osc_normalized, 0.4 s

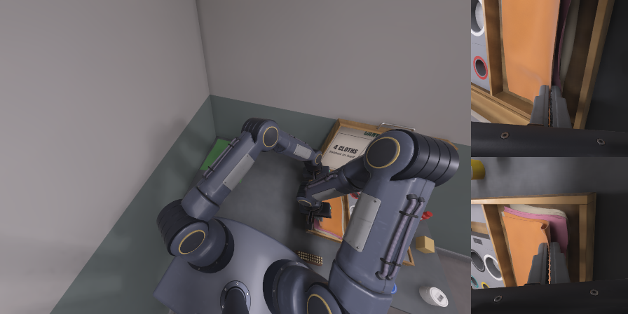R 367 -224 47, 7 -53 -85, -11 84 -53, 3. L 540 -200 48, 6 -53 -85, -11 84 -53, 2. Base. Head 26 54. Camera 39 31 775, 52 25 -81, 44 -90 0

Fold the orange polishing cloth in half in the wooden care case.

[0.001, 0.004, -0.006, 0.000, 0.000, 0.000, 0.91, -0.003, 0.004, -0.009, 0.000, 0.000, 0.000, 1.00, 0.000, 0.000, 0.000, 0.000, 0.000]
